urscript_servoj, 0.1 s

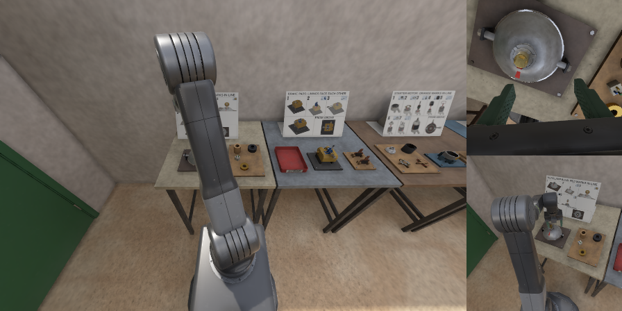R joints -24 37 82 0 61 -4, 554 147 1007, 0 0 -100, 46 -89 0, 75. Torso joints 493. Camera -86 1 1537, 71 -1 -71, -1 -100 0
servoj([-0.4144, 0.6424, 1.4266, 0.0024, 1.0708, -0.0676])
rq_move(80)
set_torso([0.493])

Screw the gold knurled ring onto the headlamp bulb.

servoj([-0.3349, 0.6035, 1.5081, 0.0019, 1.0305, -0.4261])
